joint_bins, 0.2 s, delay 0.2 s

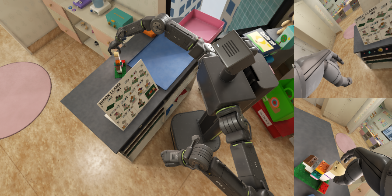R joints -62 140 -4 55 17 27 129, 617 -531 174, 0 1 -100, 100 -6 0, 50, tips 13 8 104, 20 71 105, 5 71 105, -8 34 55, -18 33 50. L joints 134 90 -101 134 94 -81 31, 382 299 361, 0 0 -100, -97 26 0, 30, tips 13 -10 104, 12 -69 105, 5 -37 63, -8 -34 55, -17 -32 50. Torso joints 720. Base. Camera 454 389 1157, -2 -45 -89, -99 15 -6

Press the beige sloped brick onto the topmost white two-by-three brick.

130 129 126 129 128 129 129 127 128 132 128 128 124 128 128 124 128 128 128 128 128 128 128 128 128 128 128 128 128 128 96 128 128 128 128 128 128 128 128 128 128 128 128 128 128 128 128 128 128 128
